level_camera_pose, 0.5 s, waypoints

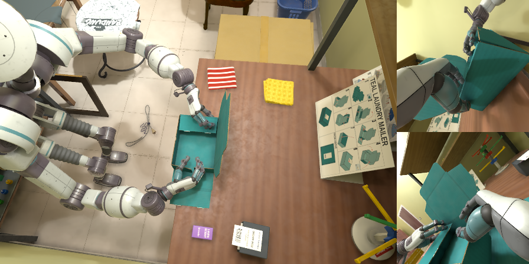R -64 1033 334, 27 13 95, 95 -18 -25, 25, tips 23 35 153, 30 81 155, 6 81 154. L 22 1043 543, 70 61 -36, 9 42 90, 54, tips 20 -21 153, 30 -96 155, 6 -94 154. Base. Camera 1881, -3 91 42, 100 3 0
R484758334527513595595482475025t500500500i500500500m500500500 L505761386570561464509542590054t500500500i500500500m500500500 B500500500

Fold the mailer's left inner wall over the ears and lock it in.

R484759334527512596595483476027t498500500m500501500 L506767387571569489510506599053t501500500i501500500
